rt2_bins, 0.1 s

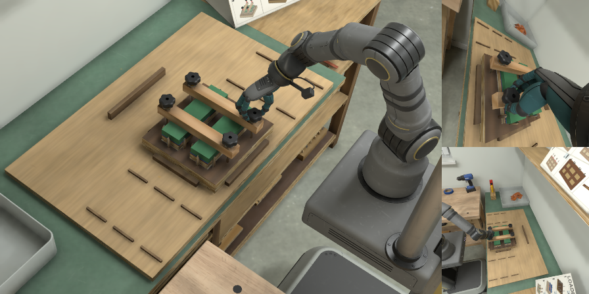R 405 55 142, 0 0 -100, 67 74 0, 26, tips 9 20 104, 19 58 105, 3 58 105. Base. Camera -111 1003 1326, 34 -53 -78, -80 -60 6

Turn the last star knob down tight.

0 128 128 128 128 128 110 219 128 128 128 128 128 128 128 128 128 128 128 128
